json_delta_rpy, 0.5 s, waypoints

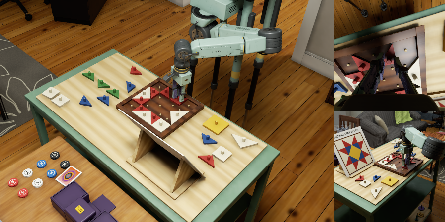R 521 116 883, 0 0 -100, 27 96 0, 24. Base. Camera 1541 945 2038, -54 -48 -69, -68 73 3

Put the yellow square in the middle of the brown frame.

{"arm": {"position": {"x": -4.5, "y": 73.2, "z": 39.1}}, "base": {"forward": -0.1, "left": 0.0, "turn_left": 0.0}}
